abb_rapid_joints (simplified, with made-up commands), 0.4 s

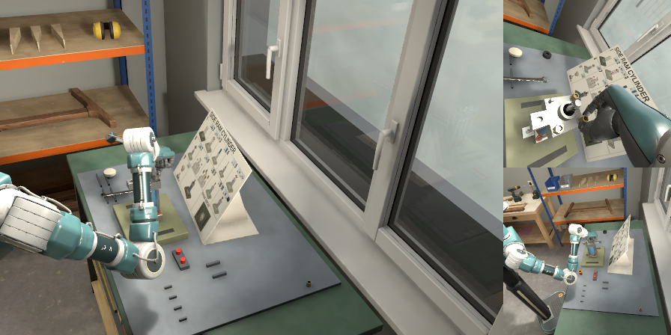R joints 38 20 -14 115 23 -105 18, 565 -150 1008, 5 0 -100, 100 9 5, 1, tips 15 37 124, 16 59 125, 7 45 63, -10 43 56, -22 42 51. Torso joints 696. Base. Camera -525 -883 1920, 77 30 -56, 40 -92 6
MoveAbsJ [37.9,20.5,-14.0,114.6,23.2,-105.4,18.3], v10, fine, tool0;
g_MoveTo 0.7;
Set_thumb [15.5,36.5,124.3];
Set_index [15.8,59.4,125.4];
Set_middle [6.9,45.1,63.1];
Set_ring [-10.5,42.5,55.8];
Set_little [-22.1,42.2,50.8];
Set_torso [696.2];
Set_base [0.0,0.0,0.0];

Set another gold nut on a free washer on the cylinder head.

g_MoveTo 6.3;
Set_thumb [8.3,33.6,124.2];
Set_index [23.0,62.4,125.3];
Set_middle [6.9,45.0,66.7];
Set_ring [-10.4,41.3,58.2];
Set_little [-21.8,41.2,53.2];
Set_base [0.0,-0.1,0.0];
